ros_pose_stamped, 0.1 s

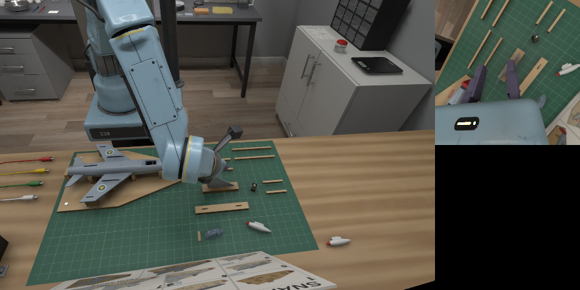R 449 302 105, -48 50 -73, 72 70 1, 37. Base. Camera 852 205 583, -70 14 -70, 14 99 6
pose: {position: {x: 0.4489, y: 0.3016, z: 0.1050}, orientation: {x: -0.360, y: -0.856, z: -0.147, w: 0.340}}
gripper: {position: 0.0375}
base: {forward: 0.0000, left: 0.0000, turn_left: 0.000}

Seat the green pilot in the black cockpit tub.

pose: {position: {x: 0.4601, y: 0.3547, z: 0.0964}, orientation: {x: -0.290, y: -0.883, z: -0.119, w: 0.351}}
